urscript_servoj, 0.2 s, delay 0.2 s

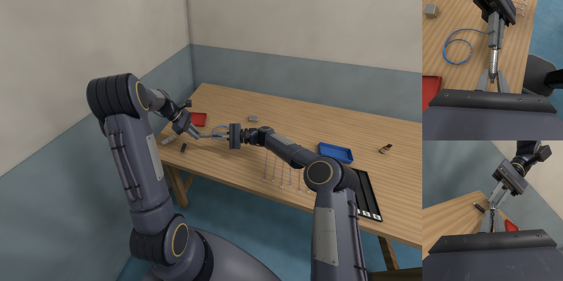R joints -21 80 15 50 55 66 21, 491 296 114, -37 92 -15, 60 36 71, 8. L joints 18 24 -23 88 33 72 59, 462 368 110, 24 -58 -77, -93 -38 0, 19. Torso joints 430. Camera 42 43 643, 58 35 -73, 51 -86 0
servoj([-0.3661, 1.3902, 0.2654, 0.8691, 0.9532, 1.1449, 0.3606]) # right
rq_move(238) # right
servoj([0.3200, 0.4220, -0.3987, 1.5421, 0.5735, 1.2522, 1.0279]) # left
rq_move(211) # left
set_torso([0.430])

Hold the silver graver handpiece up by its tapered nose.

servoj([-0.4039, 1.3844, 0.1771, 0.8662, 1.0414, 1.1798, 1.2607]) # right
rq_move(255) # right
servoj([0.3193, 0.4221, -0.3979, 1.5433, 0.5748, 1.2512, 1.0282]) # left
rq_move(255) # left
